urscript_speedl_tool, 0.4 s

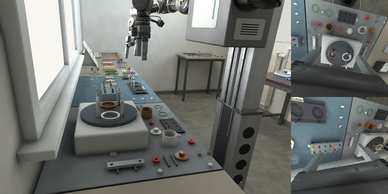R -89 179 1325, -9 92 -37, 54 -27 -80, 110. L -13 116 872, 0 100 0, 21 0 -98, 110. Base. Camera 454, 1 33 94, 100 -4 0

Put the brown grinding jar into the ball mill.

speedl(in_tool([-0.097, 0.175, 0.179, -0.43, -0.18, -0.93]), a=5) # right
rq_move(0) # right
speedl(in_tool([0.000, 0.000, 0.000, 0.00, 0.00, 0.00]), a=5) # left
rq_move(0) # left
set_base([0.000, 0.000, 0.000])
